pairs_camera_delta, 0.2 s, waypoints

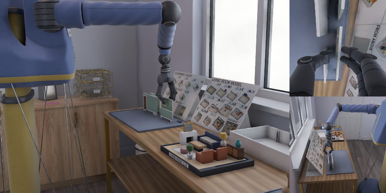R 139 26 2062, 6 98 20, 91 -14 39, 16, tips 0 -20 177, 15 18 178, -15 18 178. Base. Camera 508, -2 -98 -18

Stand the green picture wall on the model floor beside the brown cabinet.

position x=+0 y=+4 z=+1 rotation rx=-0.4 ry=-0.1 rz=-0.2 grip=-4 thumb thumb_x=+0 thumb_y=+4 thumb_z=+0 index index_x=+0 index_y=-4 index_z=+0 middle middle_x=+0 middle_y=-4 middle_z=+0 | base forward=+0 left=+0 turn_left=+0.0
